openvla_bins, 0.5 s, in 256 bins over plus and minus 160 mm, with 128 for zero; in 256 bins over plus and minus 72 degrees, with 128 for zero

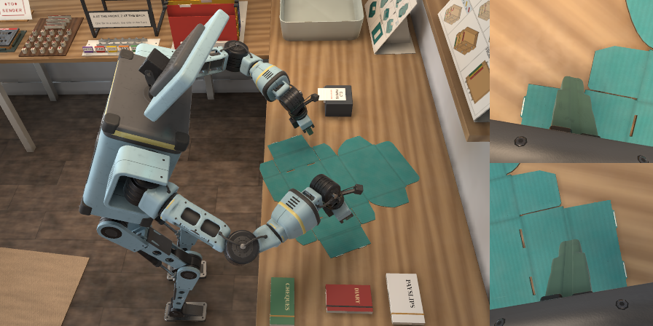R 335 174 1677, 46 47 76, 35 69 -64, 0. L 257 -125 2010, 42 50 76, 34 69 -64, 0. Base. Camera 2265, -7 -66 -75

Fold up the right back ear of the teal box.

190 147 172 130 133 124 1 134 150 149 128 128 128 1 128 128 128
